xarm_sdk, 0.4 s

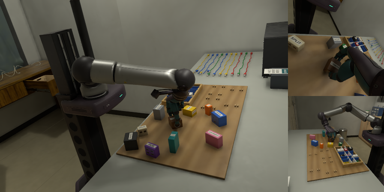R 525 -48 827, 0 0 -100, -66 75 0, 47, tips 17 16 125, 21 78 126, 4 77 126, -10 40 66, -21 39 60. Base. Camera 861 -785 1300, -49 77 -40, 87 47 -17
arm.set_servo_cartesian([524.7, -48.2, 826.9, -179.9, 0.0, -138.5])
arm.set_gripper_position(414)
arm.move_thumb(16.8, 15.6, 124.7)
arm.move_index(21.2, 77.6, 125.5)
arm.move_middle(3.8, 77.2, 125.6)
arm.move_ring(-9.8, 40.3, 66.3)
arm.move_little(-21.4, 38.8, 60.0)
base.move(0.0, 0.0, 0.0)

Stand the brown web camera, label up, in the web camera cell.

arm.set_servo_cartesian([524.1, -47.2, 838.3, -179.9, 0.0, -138.5])
arm.set_gripper_position(285)
arm.move_thumb(16.7, 25.0, 123.5)
arm.move_index(21.2, 73.6, 125.6)
arm.move_middle(3.9, 71.8, 124.9)
arm.move_ring(-10.0, 40.3, 65.7)
arm.move_little(-21.3, 38.9, 60.2)
